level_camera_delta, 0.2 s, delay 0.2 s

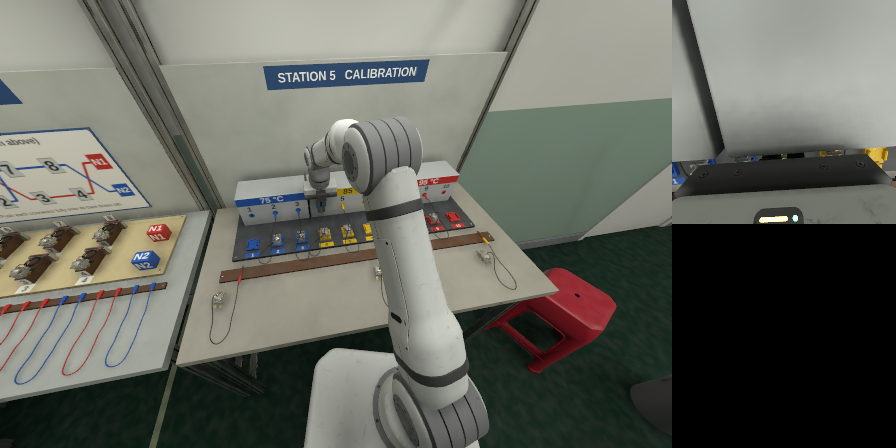R -56 566 622, -1 100 7, 98 0 18, 6. Base. Head 5 46. Camera 637, 0 72 69, 100 0 0

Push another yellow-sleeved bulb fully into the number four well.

R499500502502500500516 B500500500
